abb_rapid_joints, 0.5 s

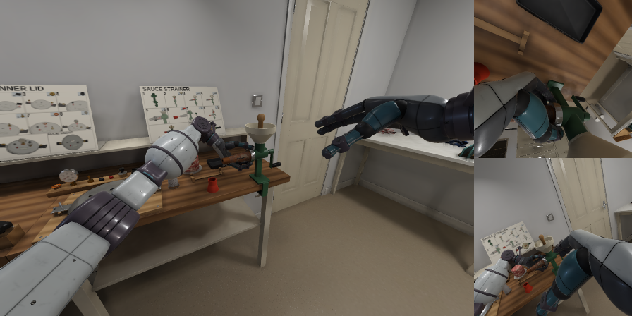R joints 76 58 3 140 67 -81 91, 606 -232 1170, 40 73 -55, 91 -38 16, 119, tips 21 -13 152, 30 130 154, 6 130 155. L joints 111 12 -47 52 97 -87 113, 944 -106 988, -16 -99 -5, -8 -3 100, 54, tips 20 -18 154, 30 -93 155, 5 -91 155. Torso joints 280. Base. Head -4 23. Camera 270 -6 1265, 92 -6 -39, -7 -100 0
T_ROB_R: MoveAbsJ [76.0,58.5,3.3,139.9,67.0,-81.1,91.4], vmax, fine, tool0;
T_ROB_R: g_MoveTo 119.0;
T_ROB_R: Set_thumb [21.3,-13.5,151.9];
T_ROB_R: Set_index [30.0,129.6,153.6];
T_ROB_R: Set_middle [5.7,130.2,154.5];
T_ROB_L: MoveAbsJ [110.8,11.7,-46.5,52.2,97.4,-86.9,113.2], vmax, fine, tool0;
T_ROB_L: g_MoveTo 53.8;
T_ROB_L: Set_thumb [20.3,-18.1,153.7];
T_ROB_L: Set_index [29.6,-93.1,154.9];
T_ROB_L: Set_middle [5.2,-91.5,154.9];
Set_torso [279.8];
Set_base [0.0,0.0,0.0];
Set_head [-3.8,23.1];

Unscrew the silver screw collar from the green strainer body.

T_ROB_L: MoveAbsJ [110.3,15.2,-49.5,62.6,87.9,-80.1,110.3], vmax, fine, tool0;
T_ROB_L: g_MoveTo 65.3;
T_ROB_L: Set_thumb [20.5,-11.5,153.6];
T_ROB_L: Set_index [29.6,-100.9,154.8];
T_ROB_L: Set_middle [5.2,-101.2,154.8];
